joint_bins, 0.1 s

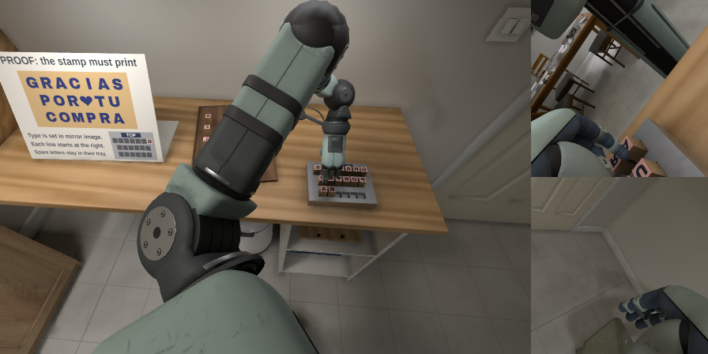R joints 170 65 38 136 82 1 -10, 398 -340 203, 0 0 -100, 94 -35 0, 81, tips 13 -10 103, 18 89 104, 3 90 105, -11 90 102. L joints 125 16 -28 85 -68 -59 -106, 422 295 69, 2 -4 -100, 60 80 -2, 13, tips 13 -21 105, 13 -57 105, 5 -36 61, -8 -34 55. Torso joints 717. Base. Head 58 54. Camera 93 61 580, 31 49 -81, 85 -53 0

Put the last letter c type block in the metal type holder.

128 128 128 128 128 128 128 255 128 128 128 128 128 128 128 128 128 128 128 128 133 131 125 131 128 128 131 40 128 128 128 128 128 128 128 128 128 128 128 128 128 128 128 128 128 128
